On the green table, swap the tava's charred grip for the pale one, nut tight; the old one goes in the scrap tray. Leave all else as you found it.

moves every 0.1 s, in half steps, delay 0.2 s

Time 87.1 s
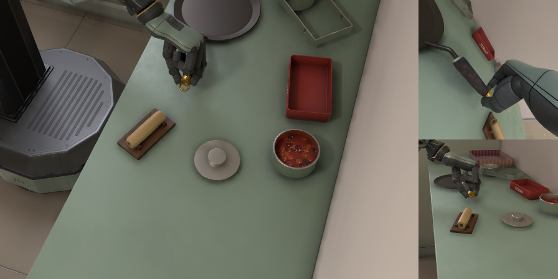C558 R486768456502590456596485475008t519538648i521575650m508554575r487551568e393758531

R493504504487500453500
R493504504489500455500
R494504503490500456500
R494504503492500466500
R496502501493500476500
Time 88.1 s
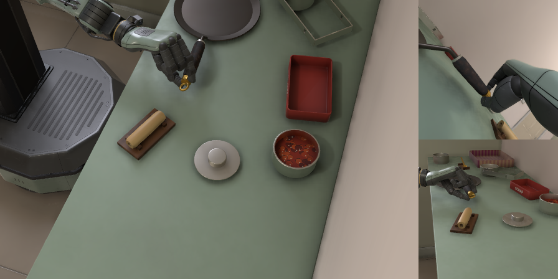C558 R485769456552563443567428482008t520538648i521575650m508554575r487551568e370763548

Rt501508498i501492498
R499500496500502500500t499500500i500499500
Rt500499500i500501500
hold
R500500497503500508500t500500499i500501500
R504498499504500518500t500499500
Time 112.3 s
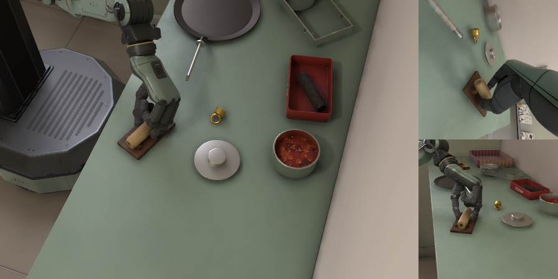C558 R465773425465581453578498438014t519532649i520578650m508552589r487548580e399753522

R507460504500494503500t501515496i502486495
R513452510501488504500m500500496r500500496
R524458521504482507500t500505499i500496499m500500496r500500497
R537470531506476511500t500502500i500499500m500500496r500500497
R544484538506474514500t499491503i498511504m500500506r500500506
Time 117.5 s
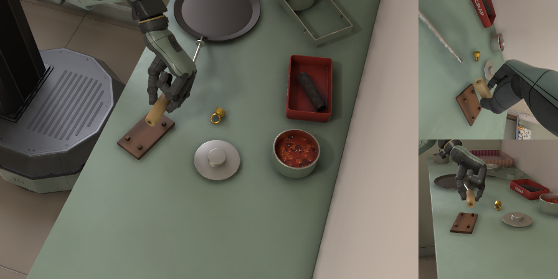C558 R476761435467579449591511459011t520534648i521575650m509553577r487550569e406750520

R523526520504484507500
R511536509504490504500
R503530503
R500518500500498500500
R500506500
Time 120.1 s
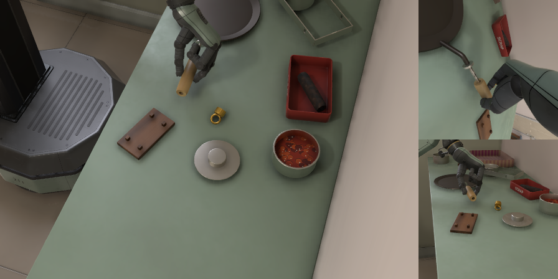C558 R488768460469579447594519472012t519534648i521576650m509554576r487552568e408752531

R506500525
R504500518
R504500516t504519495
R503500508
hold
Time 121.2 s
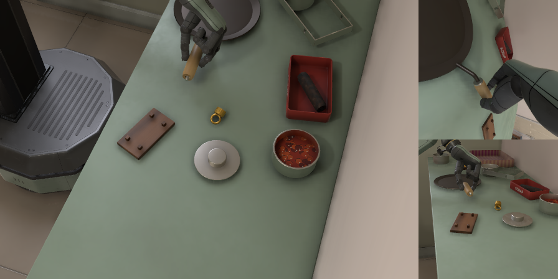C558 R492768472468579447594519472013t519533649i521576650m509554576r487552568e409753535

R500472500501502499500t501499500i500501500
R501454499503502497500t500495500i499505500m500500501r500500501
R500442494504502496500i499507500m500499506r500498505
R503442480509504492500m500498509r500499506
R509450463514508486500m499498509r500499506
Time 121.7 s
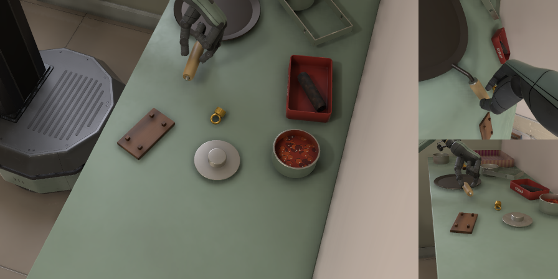C558 R492763472469580448594518471017t520531649i521579650m509554576r487552568e411751534

R513474448518512482500m499500507r500499506
R516500436521512479500m500500503r500498505
R516516431523512480500m500501502r500498504
R514520432524512479500r500499502
R516524434524512479500m500500502
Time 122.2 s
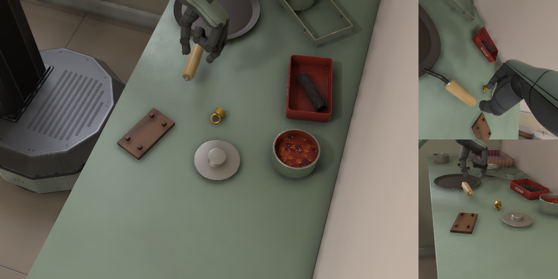C558 R495754462477590462593509466022t519527649i520585650m508552588r487549578e416746524

R516526436523514480500m500500501
R513526442523512483500
R511524449521510485500
R509518463516508487500
R506512477509506492500
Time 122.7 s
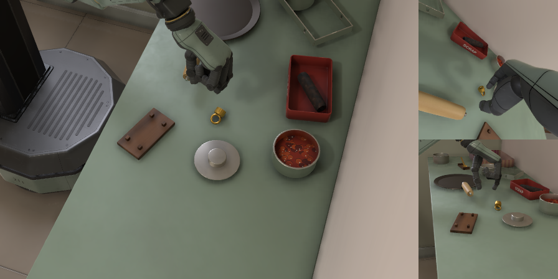C558 R499760447489598484590502456022t519527649i520585650m508552589r487548580e416741511

R503508489
R500504497500500497500
hold
hold
hold
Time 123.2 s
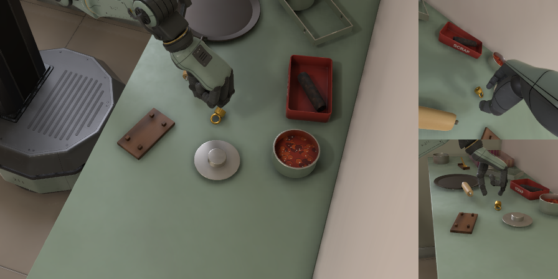C558 R500763440496600494588500452022t519527649i520585650m508552589r487548580e415740507

R508508500500502500500
R518518499500504500500
R527528496499506501500
R528534494499506501500
R521534496500504500500
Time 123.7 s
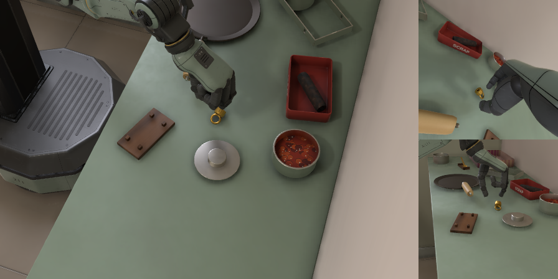C558 R502765439497600494587500451022t519527649i520585650m508552589r487548580e416739507

R510530499
R501524501
R500520503
R501514501
hold
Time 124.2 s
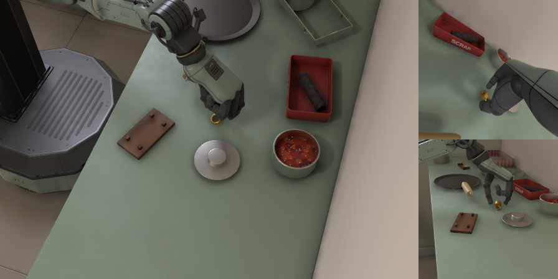C558 R507774439496600494585500448022t519527649i520585650m508552589r487548580e418738507

hold
hold
hold
hold
hold
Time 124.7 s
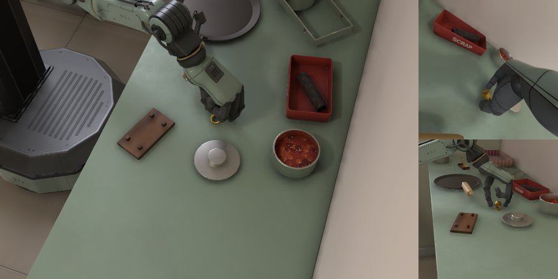C558 R507776439496600494585500448022t519527649i520585650m508552589r487548580e417739508

hold
hold
hold
hold
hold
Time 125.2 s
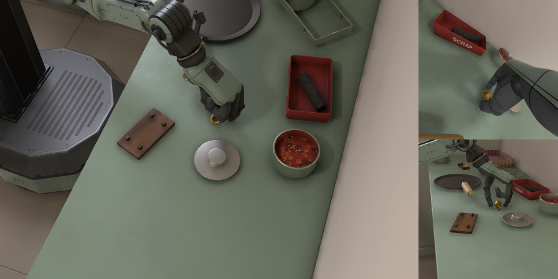C558 R507776439496600494585500448022t519527649i520585650m508552589r487548580e417739508

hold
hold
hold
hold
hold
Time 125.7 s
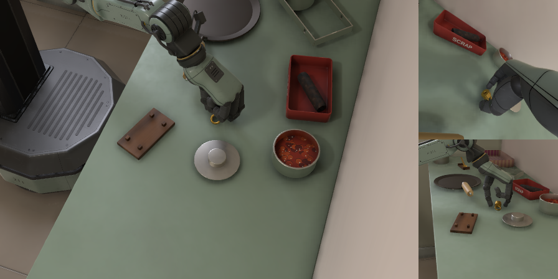C558 R507776439496600494585500448022t519527649i520585650m508552589r487548580e417739508

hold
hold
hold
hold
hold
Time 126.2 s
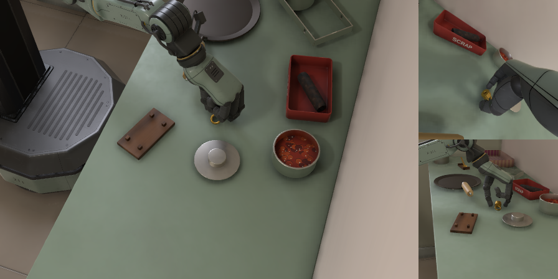C558 R507776439496600494585500448022t519527649i520585650m508552589r487548580e417739508

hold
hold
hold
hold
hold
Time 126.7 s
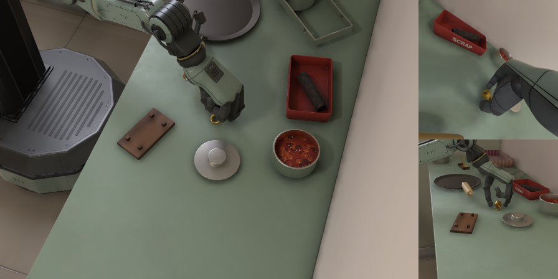C558 R507776439496600494585500448022t519527649i520585650m508552589r487548580e417739508

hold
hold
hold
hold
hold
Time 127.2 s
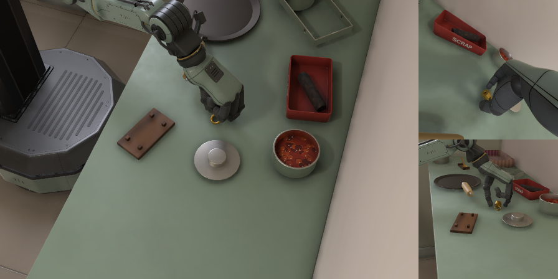C558 R507776439496600494585500448022t519527649i520585650m508552589r487548580e417739508

Rt500501500
Rt500505500i500496500
Rt500505500i500495500
Rt500505500i500495500
Rt500504500i500495500
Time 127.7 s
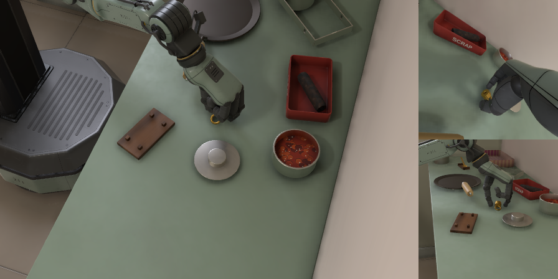C558 R507776439496600494585500448020t519529649i520584650m508552589r487548580e417739508

Rt500504500i500495500
Rt500504500i501495500
Rt500504500i501495500
Rt500503499i500496499
R500498500t501508497i501492497m500500497r500500497
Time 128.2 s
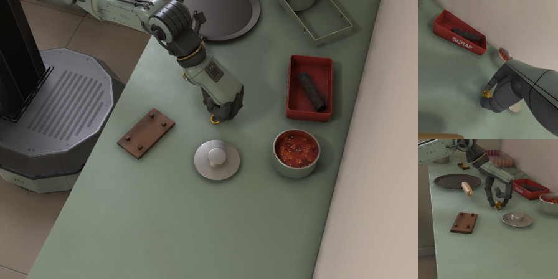C558 R507776439496600494585500448010t519535649i521577650m508552589r487548580e417739508

R499486501t501513496i502487496m500500496r500500496
R499472501499500499500m500500496
R493464504494500494500t502513497m500500496r500500497
R484466507490498490500i502488496m500500496r500500497
R473476510484496484500m500500496r500500497
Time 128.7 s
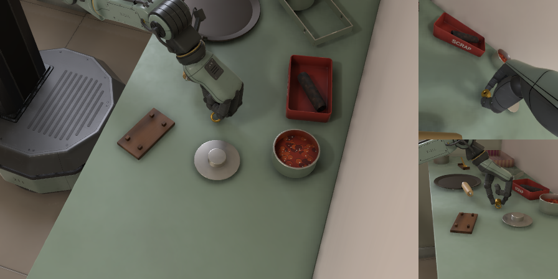C558 R507774439497600494585500448008t519537648i521575650m508552586r487548576e417739508

R466486511479496479500m500500496r500501497
R463494514476496476500m500500496r500501497
R463496514475496477500
R465498515475496477500m500501497r500501497
R465500518476496476500
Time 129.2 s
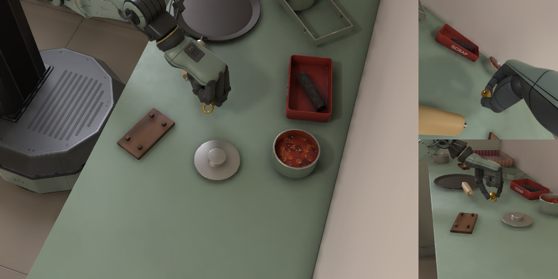C558 R501767441511597480585480452008t519537648i521575650m508553580r487549572e405750517

R465504521476496476500
R466508523476494476500r500502499
R467510524473494476500
R467512524473496476500
R469514525476496476500
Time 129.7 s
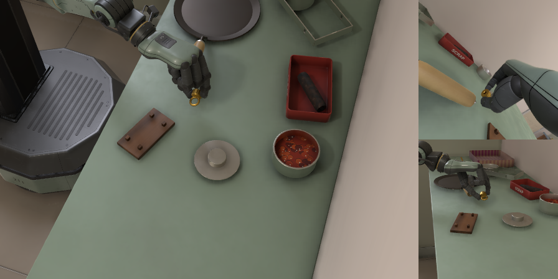C558 R492766446535583457579449465008t519537648i521575650m508554576r487551568e386760533

R472512525479496479500
R480510523486498486500
R493506518493500493500
R500502511497500497500
hold
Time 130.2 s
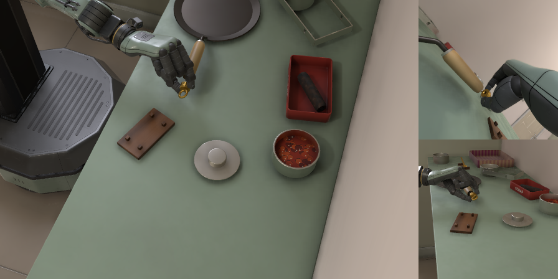C558 R485768452550565443568429480008t519537648i521575650m508554576r487552568e372763546

R500500500
hold
hold
Rt503513497i501488497
hold
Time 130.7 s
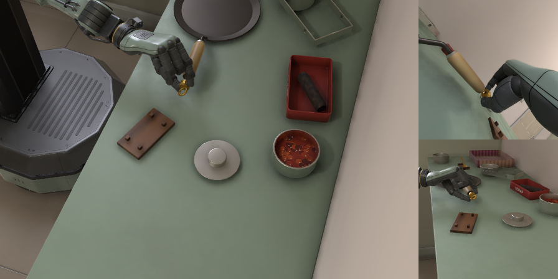C558 R485768453551563442567428481008t519537648i521575650m508554576r487552568e371763547

hold
hold
hold
hold
hold
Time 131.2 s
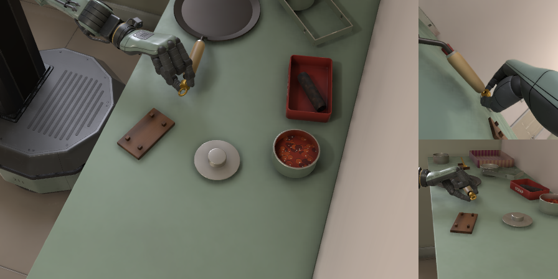C558 R485768453551563442567428481008t520538648i521576650m508554576r487552568e371763547

hold
hold
hold
hold
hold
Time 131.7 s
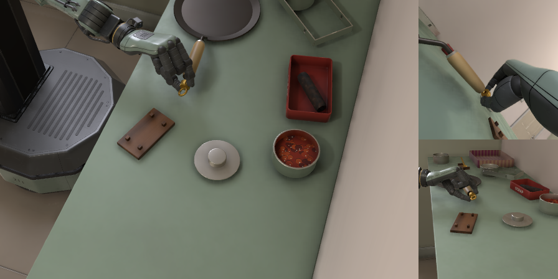C558 R485768453551563442567428481008t520538648i521576650m508554576r487552568e371763547

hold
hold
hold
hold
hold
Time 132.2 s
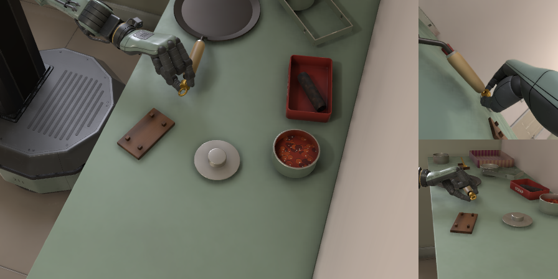C558 R485768453551563442567428481008t520538648i521576650m508554576r487552568e371763547

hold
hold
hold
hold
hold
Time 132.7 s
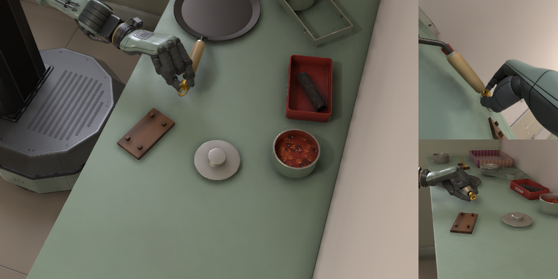C558 R485768453551563442567428481008t520538648i521576650m508554576r487552568e371763547

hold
R500500500499500499500t501511497i502486496
R500500506494500500500t501512496
R501502510493500501500
R501500513
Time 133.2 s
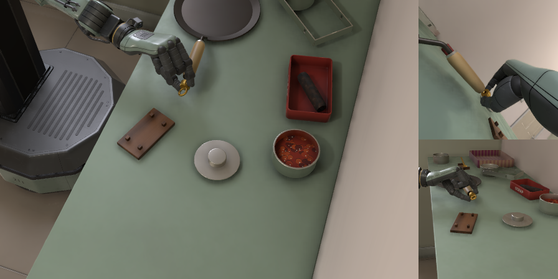C558 R485768453551563442567428481008t520538648i521576650m508554576r487552568e371763547

R501500513497502500500
R503500511
R504500513500500503500
R504498507501498507500
R504498501503498514500
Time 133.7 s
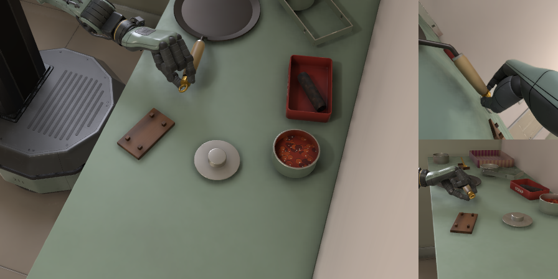C558 R485769456550561439567428484008t520537648i521575650m508554576r487552568e369763549

R506496500507500527500
R506494500511500540500
R508494500513500544500
R508494500513500544500
R507496499511500545500
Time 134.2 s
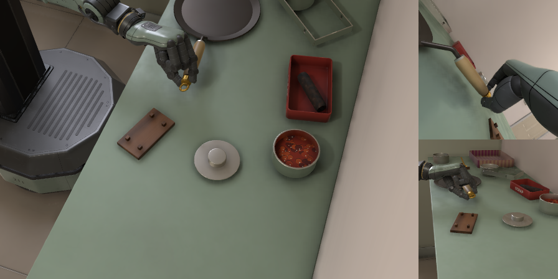C558 R486768457538573443580443481008t519537648i521575650m508554576r487552568e374763545

R510496499513500547500
R510496499514500548500
R510498499514500548500t503513497
R510500499513500550500
R510500499513500550500
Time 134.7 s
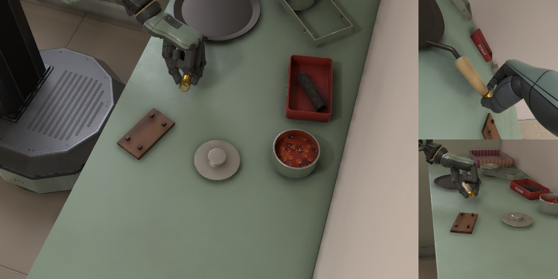C558 R487768456503588452596484476008t519537648i521575650m508554576r487552568e393758532

R510500499513500547500
R510502499513500547500
R510504499514500548500
R510504499514502548500
R508504500511500545500
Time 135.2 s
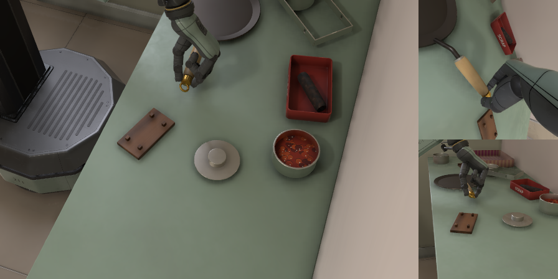C558 R487768456462585463592531477008t519537648i521575650m508554576r487552568e415746521

R507504499510500541500
R506504500510500535500
R506504500508500531500
R506504500507500527500
R504504501507500524500
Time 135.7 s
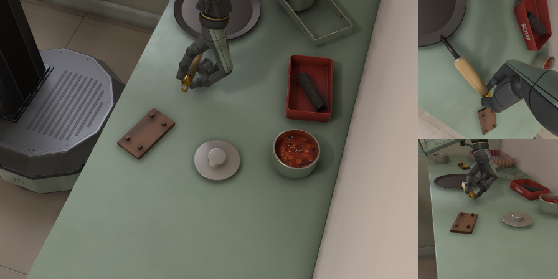C558 R488768456432568472573566482008t519537648i521575650m508554576r487552568e434728513

R503504500507498521500
R503504500506498517500
R501502499503500511500
R499500493
R500500492
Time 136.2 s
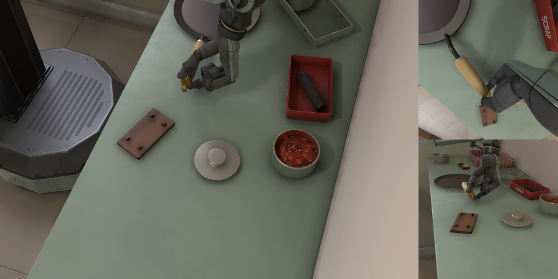C558 R488769456417550476553584488008t519537648i521575650m508554576r487552568e445712509

R499500493
hold
hold
hold
hold
